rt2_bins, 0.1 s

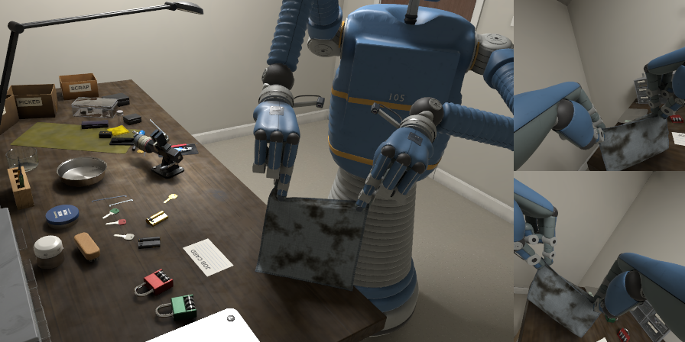R 866 -287 204, 43 7 -90, 89 15 43, 0, tips 25 61 199, 31 83 200, 11 70 110, -18 66 98. L 859 -89 205, 47 -37 -80, -87 -2 -50, 0, tips 23 -61 198, 32 -83 200, 11 -72 101, -19 -69 90. Camera 1769 -157 763, -85 -18 -49, -23 97 6

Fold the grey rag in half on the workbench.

0 134 122 134 125 132 130 255 128 129 128 128 127 128 128 128 128 128 128 128 119 118 135 126 133 135 255 128 128 128 128 128 128 128 128 128 128 128 128
